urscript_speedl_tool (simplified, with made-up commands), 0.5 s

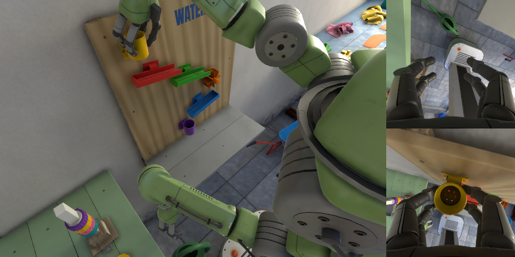R -167 259 536, -36 90 24, 55 0 83, 40, tips 19 -29 146, 18 28 146, -18 27 146, -18 -28 147. L -77 713 206, 17 98 -7, 50 -2 86, 60, tips 19 38 146, 18 -38 146, -18 -38 146, -18 38 147. Base. Camera 1559, -4 76 65, 100 5 0

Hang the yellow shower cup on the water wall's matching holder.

right: speedl(in_tool([-0.009, 0.000, 0.022, 0.00, 0.00, 0.00]), a=5)
right: rq_move(163)
right: set_thumb([0.001, -0.023, 0.004])
right: set_index([0.000, 0.033, 0.006])
right: set_middle([0.000, 0.030, 0.007])
right: set_ring([0.000, -0.033, 0.007])
left: speedl(in_tool([0.000, 0.000, 0.000, 0.00, 0.00, 0.00]), a=5)
left: rq_move(133)
left: set_thumb([0.000, 0.000, 0.000])
left: set_index([0.000, 0.000, 0.000])
left: set_middle([0.000, 0.000, 0.000])
left: set_ring([0.000, 0.000, 0.000])
set_base([0.000, 0.000, 0.000])
